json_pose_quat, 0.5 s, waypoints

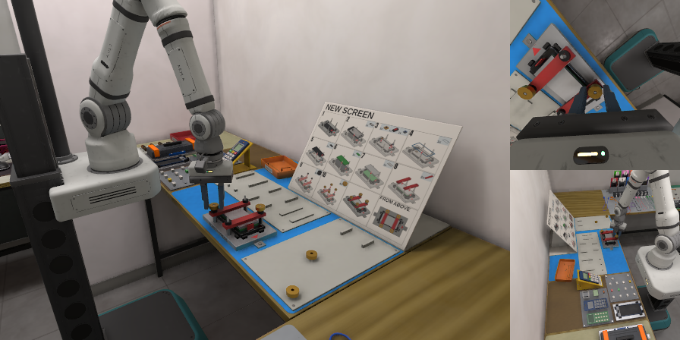R 243 -320 889, 0 0 -100, -82 57 0, 31. Base. Camera -90 -1068 1305, 49 79 -37, 84 -54 -3
{"arm": {"position": [0.243, -0.320, 0.889], "rotation": [0.001, -0.465, 0.885, 0.002], "gripper": 0.031}, "base": [0.000, 0.000, 0.000]}

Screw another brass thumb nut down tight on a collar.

{"arm": {"position": [0.242, -0.320, 0.890], "rotation": [0.002, -0.418, 0.908, 0.000], "gripper": 0.018}, "base": [0.000, 0.000, -0.001]}
